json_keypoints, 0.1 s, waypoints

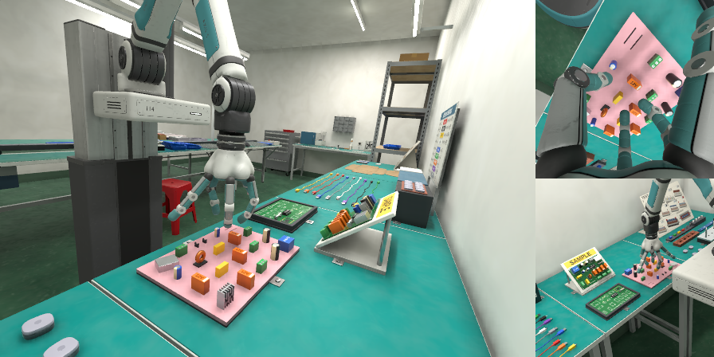R 534 -119 71, 0 0 -100, 97 -23 0, 54, tips 0 -42 147, 113 -36 129, 18 25 147, -19 26 147, -109 -35 133. Base. Camera 850 -522 275, -47 86 -22, 86 50 9
{"arm": {"points": [534.1, -119.2, 191.1, 498.0, -110.1, 71.2, 570.1, -127.3, 71.1], "thumb": [0.0, -41.8, 146.7], "index": [112.7, -36.3, 129.1], "middle": [17.9, 24.7, 147.1], "ring": [-19.3, 26.4, 147.3], "little": [-109.0, -35.3, 132.7]}, "base": [0.0, 0.0, 0.000]}

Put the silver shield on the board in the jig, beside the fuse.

{"arm": {"points": [529.2, -148.8, 191.3, 498.0, -142.3, 71.4, 559.4, -155.7, 71.2], "thumb": [0.0, -29.9, 146.7], "index": [112.8, -36.2, 129.1], "middle": [16.3, 22.9, 146.1], "ring": [-16.3, 22.4, 146.3], "little": [-112.7, -36.4, 129.0]}}
